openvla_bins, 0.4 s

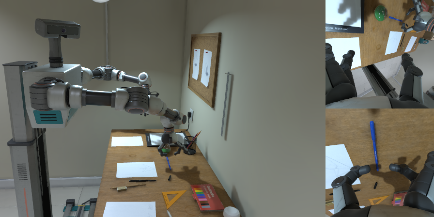R 45 271 1426, 7 96 28, 99 -10 10, 40, tips 0 -30 129, 23 102 129, 0 28 130, -23 102 129. L -107 14 1656, 9 94 -32, 20 -33 -92, 117, tips 0 66 148, 23 -102 129, 0 -69 149, -23 -102 129. Base. Camera 697, 4 -96 -26

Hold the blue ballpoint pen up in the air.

128 129 128 128 128 128 74 128 130 128 128 128 128 128 126 128 128 128 128 128 128 128 128 128 128 255 128 126 128 128 128 128 128 129 127 128 128 128 128 128 128
